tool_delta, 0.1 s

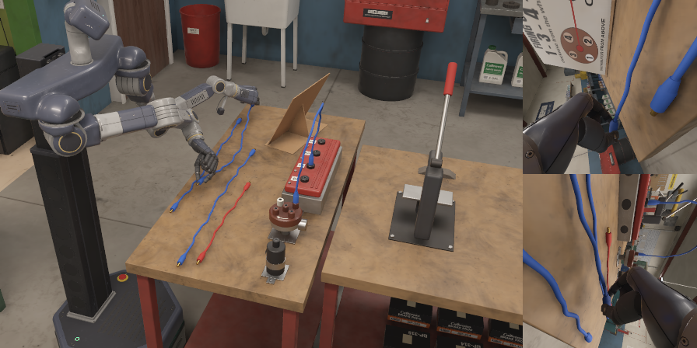R -199 1084 1661, -23 60 -77, 96 0 -29, 4, tips 15 34 124, 15 61 125, 7 45 63, -10 42 56, -22 42 51. L -26 1085 2280, 23 60 76, -96 0 28, 5, tips 15 -33 124, 16 -59 125, 6 -46 63, -10 -43 56, -22 -42 50. Base. Camera 1137, 0 54 84, 100 -1 0

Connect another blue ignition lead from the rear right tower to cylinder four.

R500500500500501500496t501515495i502485495m500500500r499501499l501499501 L500500499500500500495t502485495i503514495m500500500r500500500l501500500 B500500500
